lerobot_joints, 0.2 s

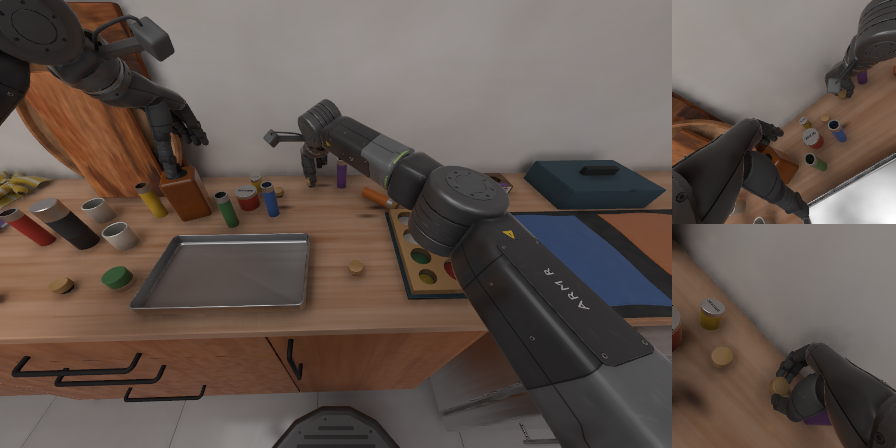R joints 100 -8 -84 34 -112 62 -149, 706 74 40, 0 0 -100, 97 26 0, 22, tips 15 28 124, 24 66 125, 6 65 125, -9 41 57, -21 40 52. L joints 107 53 -62 101 75 -98 42, 527 273 214, 0 0 -100, -100 0 0, 96, tips 15 12 123, 21 -106 124, 4 -106 125, -13 -107 122, -28 -104 102. Torso joints 206. Base. Head 0 37. Camera 147 2 411, 71 0 -71, 0 -100 0
{"right_j1.pos": 99.7, "right_j2.pos": -8.3, "right_j3.pos": -83.9, "right_j4.pos": 33.8, "right_j5.pos": -111.7, "right_j6.pos": 62.4, "right_j7.pos": -149.3, "right_grip.pos": 23, "right_thumb_x.pos": 15.1, "right_thumb_y.pos": 28.4, "right_thumb_z.pos": 124.2, "right_index_x.pos": 23.5, "right_index_y.pos": 65.7, "right_index_z.pos": 124.7, "right_middle_x.pos": 6.2, "right_middle_y.pos": 64.7, "right_middle_z.pos": 124.7, "right_ring_x.pos": -9.5, "right_ring_y.pos": 40.8, "right_ring_z.pos": 57.4, "right_little_x.pos": -21.1, "right_little_y.pos": 39.9, "right_little_z.pos": 52.2, "left_j1.pos": 106.7, "left_j2.pos": 53.1, "left_j3.pos": -61.8, "left_j4.pos": 100.6, "left_j5.pos": 74.8, "left_j6.pos": -98.0, "left_j7.pos": 42.4, "left_grip.pos": 100, "left_thumb_x.pos": 15.1, "left_thumb_y.pos": 12.0, "left_thumb_z.pos": 123.1, "left_index_x.pos": 21.1, "left_index_y.pos": -105.7, "left_index_z.pos": 124.2, "left_middle_x.pos": 4.0, "left_middle_y.pos": -106.2, "left_middle_z.pos": 125.3, "left_ring_x.pos": -12.5, "left_ring_y.pos": -106.9, "left_ring_z.pos": 121.5, "left_little_x.pos": -28.1, "left_little_y.pos": -104.4, "left_little_z.pos": 102.2, "t1.pos": 205.7, "forward.pos": 0.0, "left.pos": 0.0, "turn_left.pos": 0.0, "pan.pos": 0.0, "tilt.pos": 37.2}

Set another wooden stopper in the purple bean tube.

{"right_j1.pos": 102.4, "right_j2.pos": -9.2, "right_j3.pos": -82.7, "right_j4.pos": 31.7, "right_j5.pos": -110.1, "right_j6.pos": 64.5, "right_j7.pos": -151.3, "right_grip.pos": 7, "right_thumb_x.pos": 16.0, "right_thumb_y.pos": 41.1, "right_thumb_z.pos": 120.7, "right_index_x.pos": 22.6, "right_index_y.pos": 59.8, "right_index_z.pos": 123.0, "right_middle_x.pos": 6.1, "right_middle_y.pos": 58.6, "right_middle_z.pos": 122.3, "right_ring_x.pos": -10.5, "right_ring_y.pos": 41.7, "right_ring_z.pos": 56.7, "right_little_x.pos": -20.9, "right_little_y.pos": 40.3, "right_little_z.pos": 51.8, "left_j1.pos": 106.7, "left_j2.pos": 53.1, "left_j3.pos": -61.8, "left_j4.pos": 100.7, "left_j5.pos": 74.8, "left_j6.pos": -98.0, "left_j7.pos": 42.4, "left_grip.pos": 100, "left_thumb_x.pos": 15.1, "left_thumb_y.pos": 12.0, "left_thumb_z.pos": 123.1, "left_index_x.pos": 21.1, "left_index_y.pos": -105.7, "left_index_z.pos": 124.2, "left_middle_x.pos": 4.0, "left_middle_y.pos": -106.2, "left_middle_z.pos": 125.3, "left_ring_x.pos": -12.5, "left_ring_y.pos": -106.9, "left_ring_z.pos": 121.5, "left_little_x.pos": -28.1, "left_little_y.pos": -104.4, "left_little_z.pos": 102.2, "t1.pos": 205.8, "forward.pos": -0.1, "left.pos": 0.0, "turn_left.pos": 0.0, "pan.pos": 0.0, "tilt.pos": 37.2}
